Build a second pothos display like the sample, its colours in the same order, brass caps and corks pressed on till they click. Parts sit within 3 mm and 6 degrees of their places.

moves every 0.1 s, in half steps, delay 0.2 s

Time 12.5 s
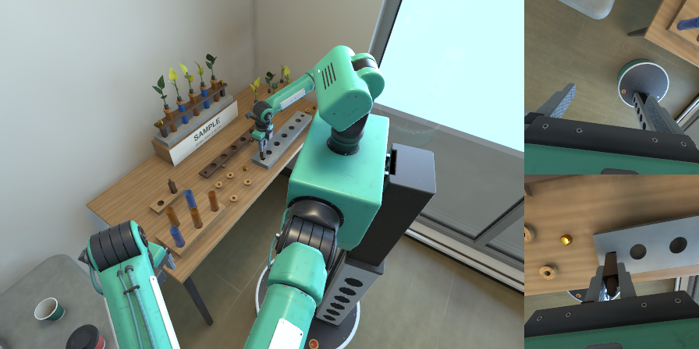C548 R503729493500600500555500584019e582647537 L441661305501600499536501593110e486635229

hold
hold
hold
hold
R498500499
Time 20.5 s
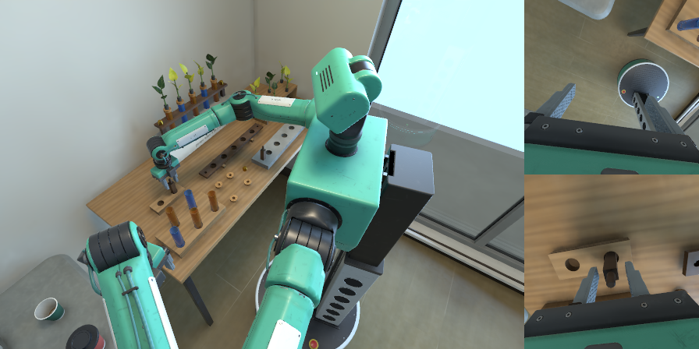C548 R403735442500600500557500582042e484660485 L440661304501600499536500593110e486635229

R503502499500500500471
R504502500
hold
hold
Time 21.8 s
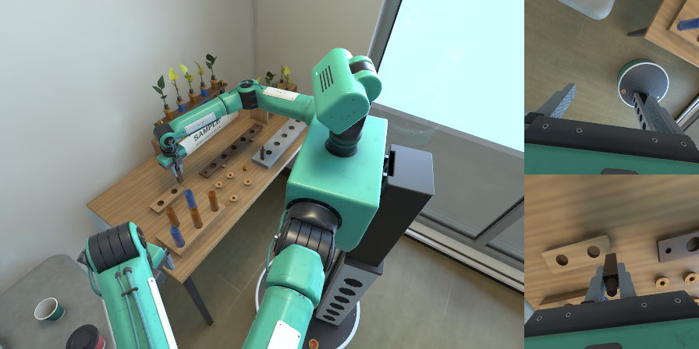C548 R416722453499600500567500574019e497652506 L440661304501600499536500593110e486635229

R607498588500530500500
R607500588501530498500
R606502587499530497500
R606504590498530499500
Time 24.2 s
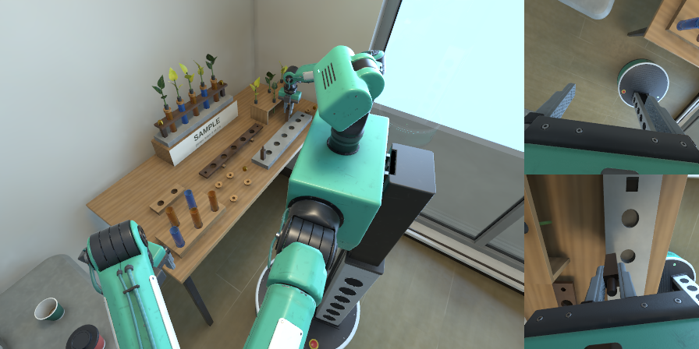C548 R544724566500600499590500456019e621636524 L441661305500600499536500593110e486635229

R577514561500510500500
R553516543501508498500e504506498
R533516526501508498500
R515508510
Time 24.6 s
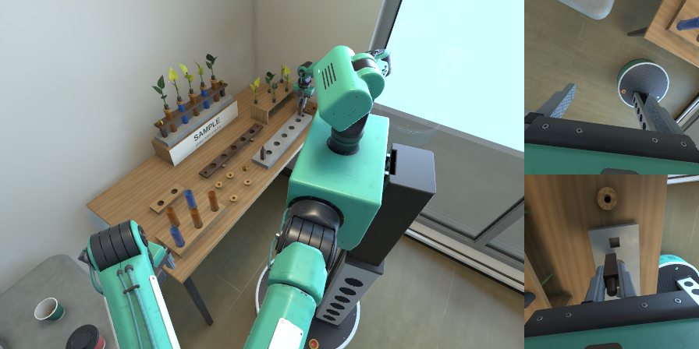C548 R561727581500600499585500448019e623636522 L441661305500600499536501593110e486635229

R506502502
hold
hold
hold
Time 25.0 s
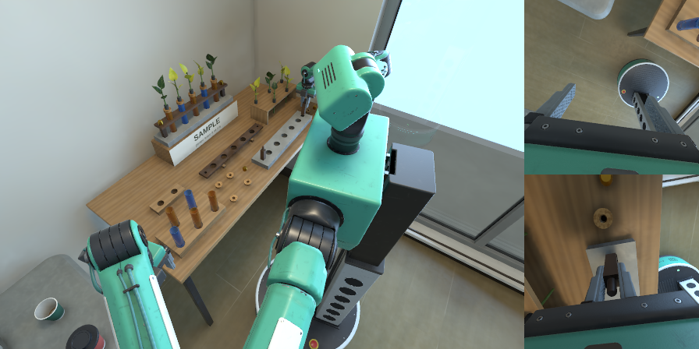C548 R564729584500600499584499445019e623636522 L441661305500600499536501593110e486635229

hold
R500496496
R499496494
R499498494
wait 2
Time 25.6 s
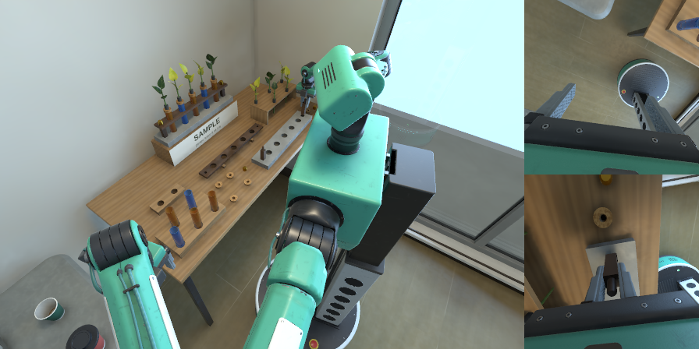C548 R564729583500600499584500445019e623636522 L441661305500600499536501593110e486635229

hold
R500500496
R500502493
R500504493
R500504496
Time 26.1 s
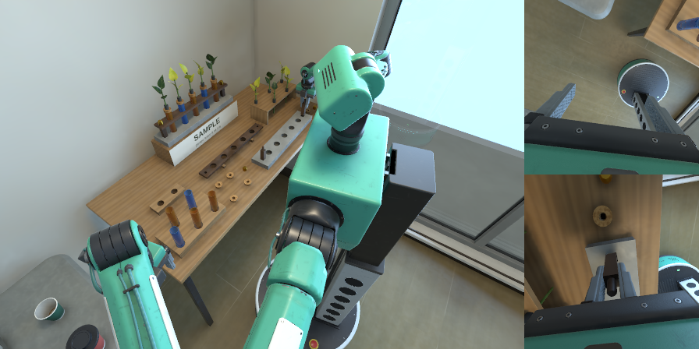C548 R563730583500600499584499445019e623636522 L441661305500600499536501593110e486635229

R499506497
R501508498
R501508498
R501508498
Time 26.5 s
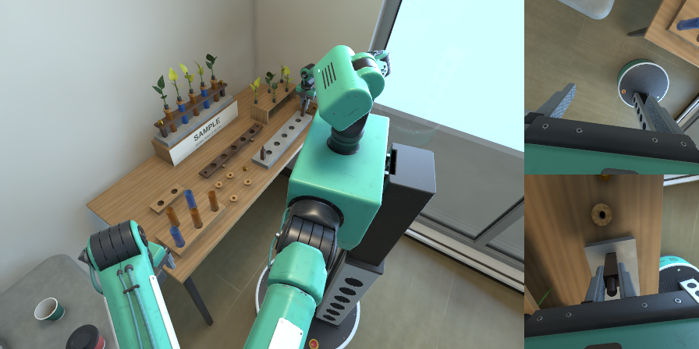C548 R563731582500600499584499445019e622636523 L441661305500600499536501593110e486635229

R501508498
R503508499
R503506499
R501506498
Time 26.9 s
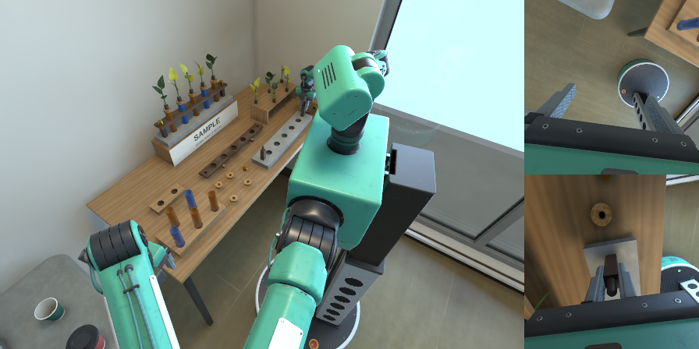C548 R563734582500600499584500445019e622636523 L441661305500600499536501593110e486635229

R501508498
R501510498
hold
hold
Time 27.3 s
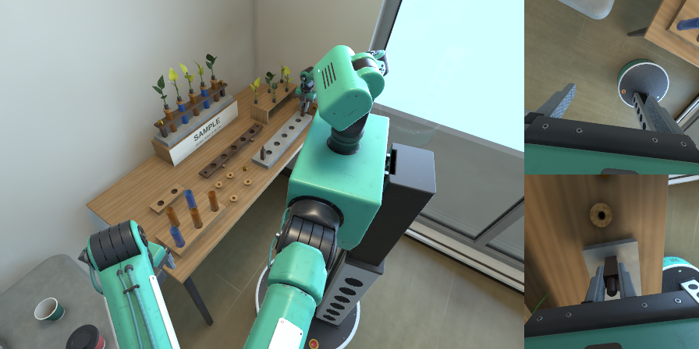C548 R563736582500600499584500445019e621636524 L441661305500600499536501593110e486635229

hold
R502502497500500500523
hold
hold
hold
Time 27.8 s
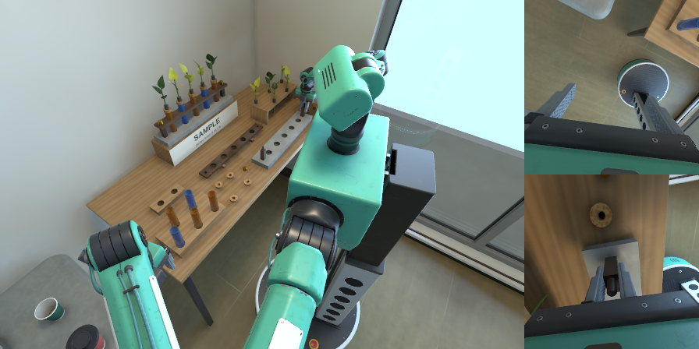C548 R563736582500600500584499445034e621636524 L441661305500600499536501593110e486635229

R501490498
R501474498
R501456498
R501442498
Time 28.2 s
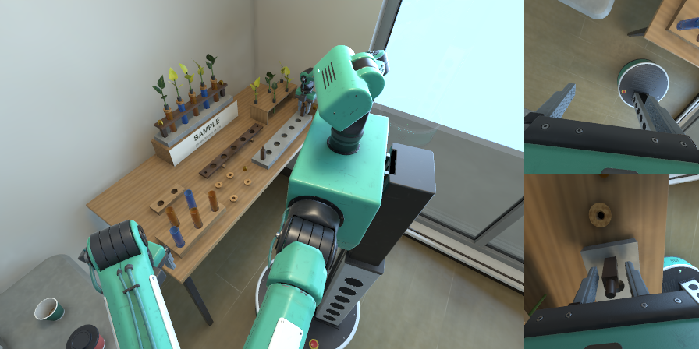C548 R563735582500600499584499445042e621636523 L441661305500600499536501593110e486635229

R499438494
R487448487
R469464478
R441482459e491508506
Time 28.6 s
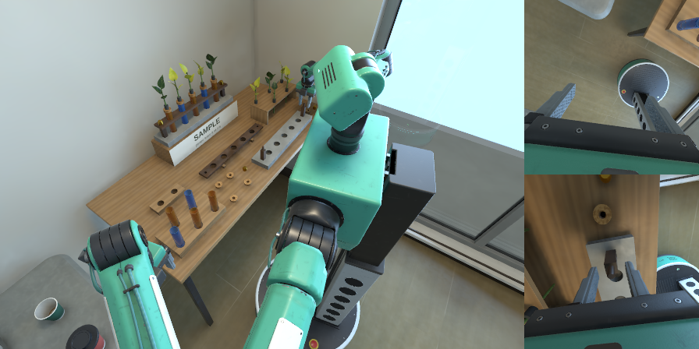C548 R563724582500600500584500445042e625634521 L441661305500600499536501593110e486635229

R420492446500502500534
R410500437
R409504434
R407508433
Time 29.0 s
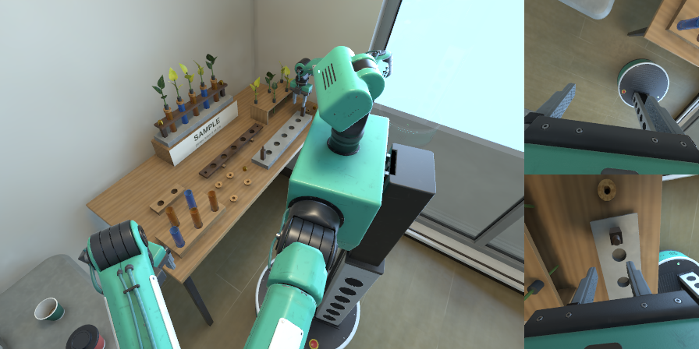C548 R550721573500600500583500445068e621636523 L441661305501600499536501593110e486635229

R408508436
R408510436
R408510436
R407512433
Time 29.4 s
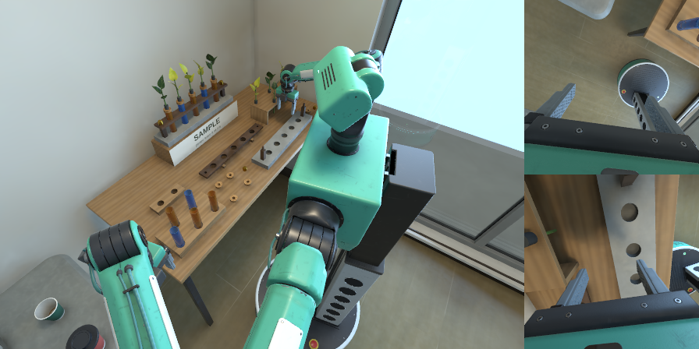C548 R530722559500600500583500445076e611638529 L441661305500600499536501593110e486635229

R408512436499502502500
R408512436
R410510437e420518525
R408512436e410516521
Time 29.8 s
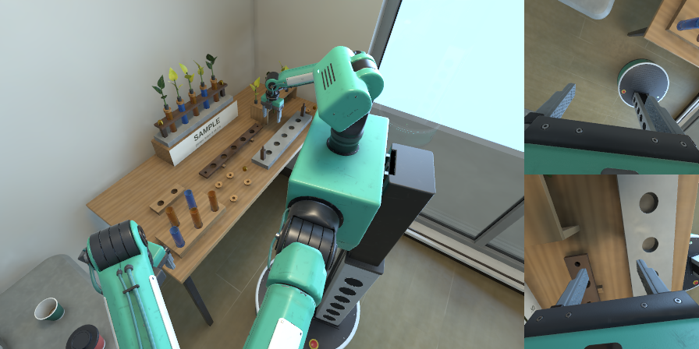C548 R511726545500600500583500444076e597643534 L441661305500600499536501593110e486635229

R408512436
R409518434
R410520437
R411524438502502501500
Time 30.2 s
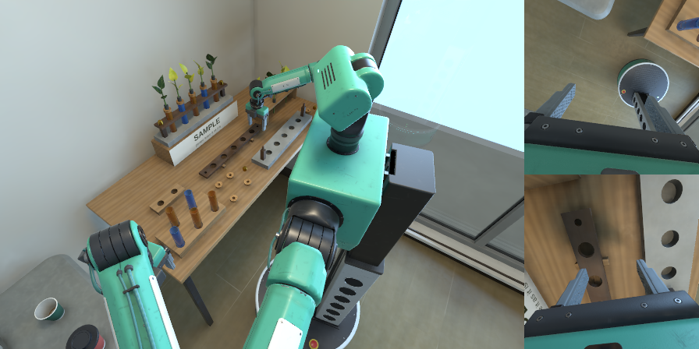C548 R491729532500600500583500444076e578647537 L441661305500600499536501593110e486635229

R415528440
R425536447
R438538456
R462536473e444516490
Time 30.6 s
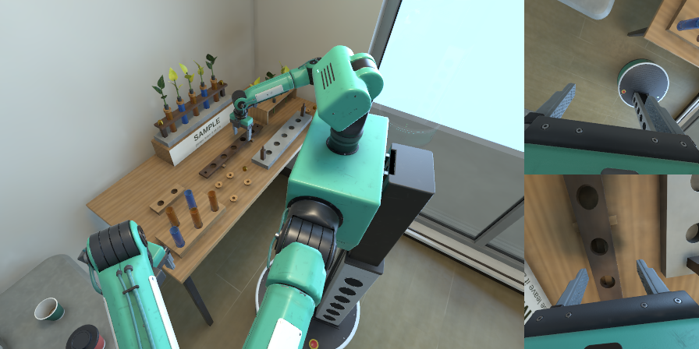C548 R473735518500600500582500443076e558653536 L441661305500600499536501593110e486635229

R483530486
hold
R503504499
hold
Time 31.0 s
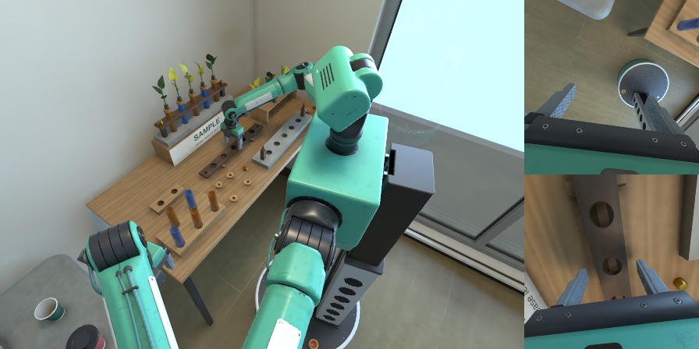C548 R465742513500600500582500443076e551655535 L440661305500600499536500593110e486636229

hold
hold
hold
R503498502
hold
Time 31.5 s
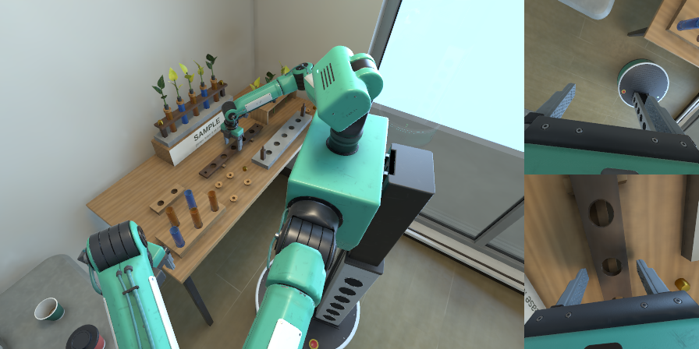C548 R466742513500600500582500443076e551655535 L441661305501600499536500593110e486636229

hold
hold
R501508498
R501518498
R503524499
